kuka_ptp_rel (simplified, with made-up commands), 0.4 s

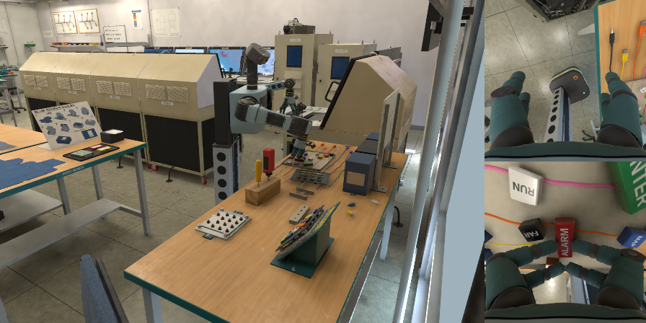R joints 77 4 -102 93 -92 76 10, 306 81 13, -20 4 -98, -17 -99 0, 16, tips 19 -16 109, 19 16 109, -19 9 109, -19 -9 109. L joints 99 133 -83 136 -85 104 -27, 202 471 196, 0 0 -100, 86 -50 0, 112, tips 19 66 131, 19 -66 131, -19 -66 131, -19 66 131. Torso joints 657. Base. Camera 498 -1830 703, -25 90 -35, 96 26 -1

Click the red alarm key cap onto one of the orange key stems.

R: PTP_REL {A1 0.51, A2 0.26, A3 0.47, A4 0.59, A5 0.42, A6 0.48, A7 0.23}
R: GRIP(0.0)
R: SET_thumb({thumb_x 0.0, thumb_y 2.4, thumb_z -1.4})
R: SET_index({index_x 0.0, index_y -6.2, index_z -2.7})
R: SET_middle({middle_x 0.0, middle_y -2.2, middle_z -2.9})
R: SET_ring({ring_x 0.0, ring_y 2.2, ring_z -2.9})
